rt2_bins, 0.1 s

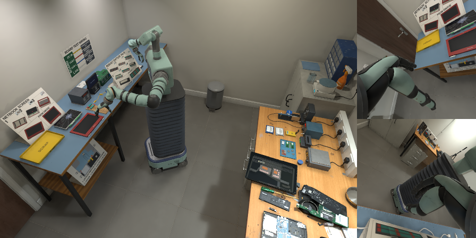R 70 -635 163, 0 0 -100, -55 84 0, 23, tips 13 21 104, 20 57 106, 5 57 105. L 480 343 343, 0 0 -100, -100 0 0, 81, tips 13 10 103, 18 -89 104, 3 -89 105. Base. Camera 287 1617 1413, -19 -69 -70, -96 29 -2

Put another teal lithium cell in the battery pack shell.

0 128 129 128 128 128 128 181 128 128 128 128 128 128 128 128 128 128 128 128 128 128 128 0 128 128 128 128 128 128 128 128 128 138 145 128
